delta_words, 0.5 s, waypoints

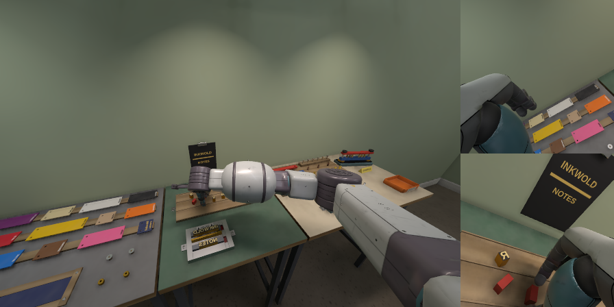R -125 560 556, -1 100 4, 3 -4 100, 18, tips 22 31 153, 23 85 155, 9 54 93. L -507 118 181, 0 100 0, 35 0 -94, 119, tips 22 14 152, 30 -130 154, 6 -130 154. Camera 596, 0 48 88, 100 0 0

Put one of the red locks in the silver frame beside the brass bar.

R right 0 close 9t499505500i500493500m500500500 L right 0
